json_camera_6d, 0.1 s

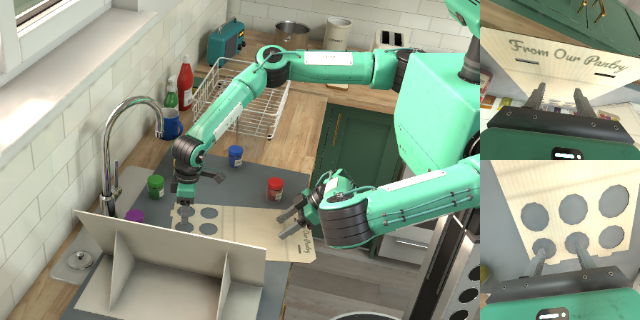R -156 150 1607, -10 83 54, 1 55 -84, 61. L 120 190 1594, -73 58 37, 1 55 -84, 59. Base. Camera 1071, 9 -83 -55
{"right": {"position": [-0.156, 0.150, 1.607], "rotation": [0.995, 0.079, 0.059, 0.006, 0.545, -0.838], "gripper": 0.061}, "left": {"position": [0.120, 0.190, 1.594], "rotation": [0.683, 0.605, 0.409, 0.014, 0.550, -0.835], "gripper": 0.059}, "base": [0.000, 0.000, 0.000]}

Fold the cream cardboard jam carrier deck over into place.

{"right": {"position": [-0.158, 0.164, 1.614], "rotation": [0.995, 0.080, 0.062, 0.008, 0.545, -0.838], "gripper": 0.061}, "left": {"position": [0.119, 0.199, 1.600], "rotation": [0.683, 0.605, 0.410, 0.013, 0.551, -0.835], "gripper": 0.059}, "base": [0.000, 0.000, 0.000]}
